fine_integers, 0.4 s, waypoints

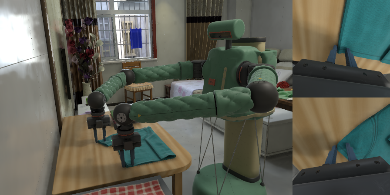R 942 -64 14, 0 0 -100, -97 26 0, 30. L 936 231 14, 0 0 -100, -97 26 0, 27. Camera 1297 999 493, -50 -83 -24, -85 53 -5
94159,-6356,1426,19123,-24864,37,2955,93554,23095,1432,-19101,24923,14,2706

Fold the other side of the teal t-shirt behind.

93732,-6285,1170,19134,-24878,65,2053,93156,23176,1149,-19104,24930,-1,1779
